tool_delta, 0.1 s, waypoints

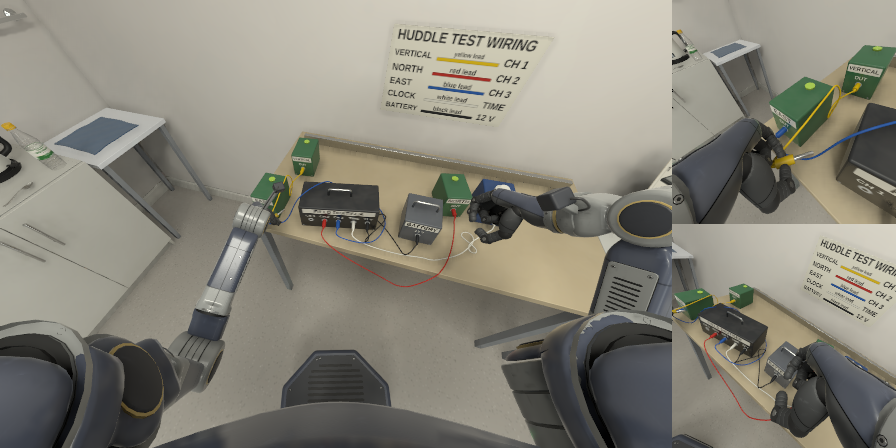R 292 394 272, -34 94 -1, -2 0 100, 9, tips 18 30 106, 18 64 108, 6 43 74, -10 40 66, -21 39 60. L -206 602 452, 31 90 29, 76 -5 -65, 2, tips 17 -34 106, 18 -57 108, 7 -45 63, -10 -43 56, -22 -42 50. Base. Camera 699, 0 81 58, 100 0 0

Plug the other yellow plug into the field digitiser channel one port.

R500500500500500500501t500500500i500500499m500500500r500500500l500500500 L520593566508509434498t501488494i503512493m500501500r500501500l500500500 B500500500
